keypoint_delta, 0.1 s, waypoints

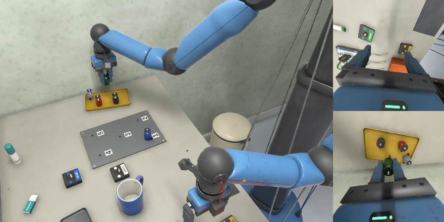R -267 721 967, -6 100 3, -85 -3 -53, 27. L 101 701 342, 0 100 0, 87 0 49, 94. Base. Camera 834, 0 69 73, 100 0 0

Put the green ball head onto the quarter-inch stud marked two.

R528497478441495505493496524 L500499500501501500501501500 B500500499
